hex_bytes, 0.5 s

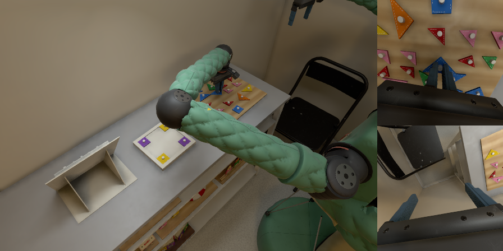R 551 606 1246, 0 100 0, -81 0 -58, 110. L 148 848 989, 0 100 0, -81 0 -58, 11. Camera 912, 0 75 66, 100 1 0

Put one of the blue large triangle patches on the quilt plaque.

7FF80180080080080100084FBF27AC8007FF7E7EBB
